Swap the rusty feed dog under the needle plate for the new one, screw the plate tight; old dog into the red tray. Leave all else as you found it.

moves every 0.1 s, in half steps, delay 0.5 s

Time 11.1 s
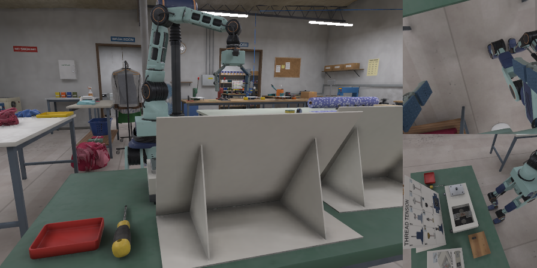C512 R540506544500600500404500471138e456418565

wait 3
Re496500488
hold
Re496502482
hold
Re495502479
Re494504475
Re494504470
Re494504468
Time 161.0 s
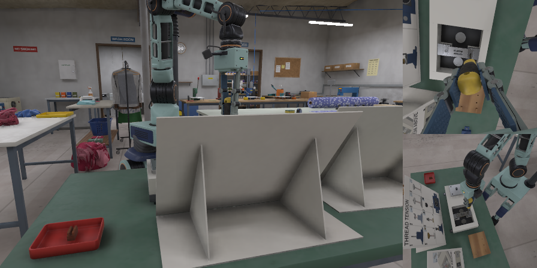C512 R526517448500600500459500591031e465421505

R501494499500408500500
R501500499500384500500
R501500499500382500500e486504483
R500500497500382500500
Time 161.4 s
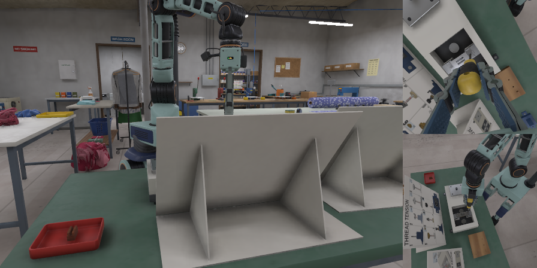C512 R526517448500600500511500599031e466420507

R500500497500382500500
R503500500501382501500
R503500500501382501500e479510473
R503500500503380500500
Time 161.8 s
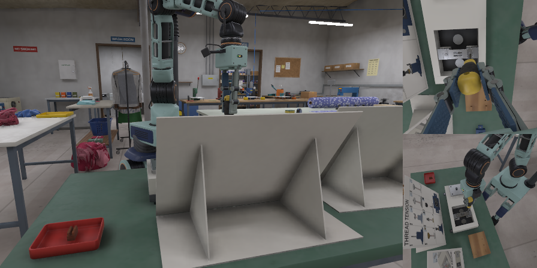C512 R526516448500600500445500584031e465420506

R503502500501380499500e471514467
R503502503500380500500
R500500503500380500500e468518461
R500500503501378501500
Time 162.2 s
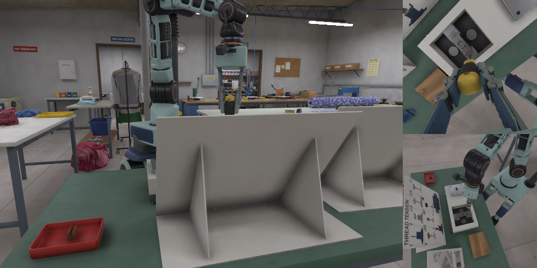C512 R527516448500600500401500511031e462421502

R500502500501380501500e463530447
R501502501500384500500
R500500503501382499500e463542444
R500500503503382500500
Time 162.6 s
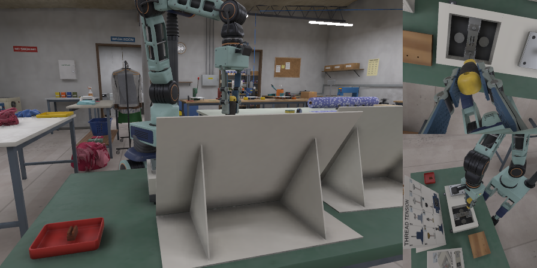C512 R527516448500600500438500422031e455425493

R499500501501380501500
R499502501500382500500e476550443
R499502501500382500500
R499500499500382500500
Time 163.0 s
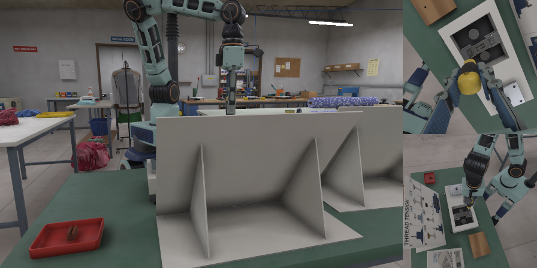C512 R527516449500600500522500402031e447432482

R499500501501390501500e488554453
R499500501500432500500
R500500500500476500500
R500500500500496500500
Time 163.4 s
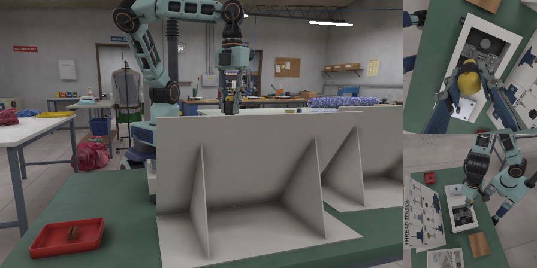C512 R527516449500600500590500456031e441443470

hold
R500502500
R500506500
R500512500500508500500
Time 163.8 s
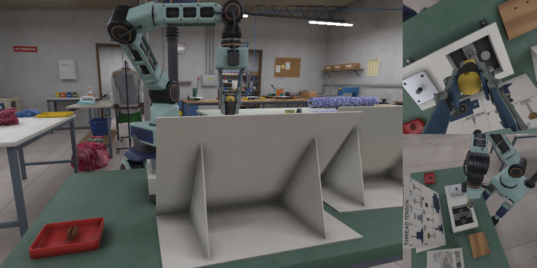C512 R526516449500600500600500508031e440451463

R500510500500548500500
R503510500499594501500
R503508500499616501500e514448547
R501508499499620501500e516450548
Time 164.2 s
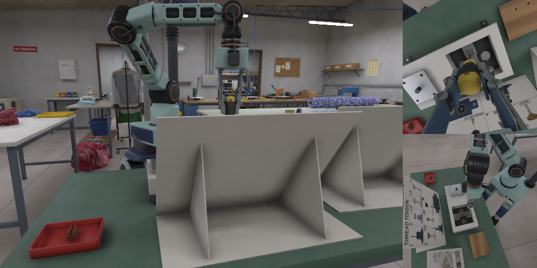C512 R527516449500600500600500509031e440451463

R500508497500620500500
R500508497500622500500
R501508499499620501500
R501508499500620503500e535458555
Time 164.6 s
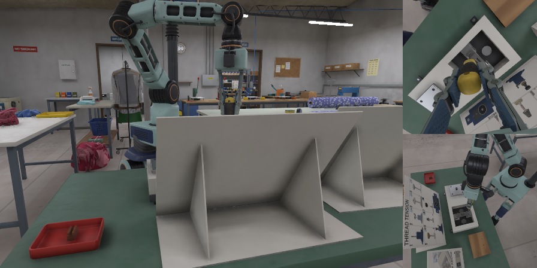C512 R527517449500600500593500463031e441446467

R500508497500620503500e536466549
R499508499499620501500e536468549
R497508500499622501500e536470549
R497508500499620501500e536476543
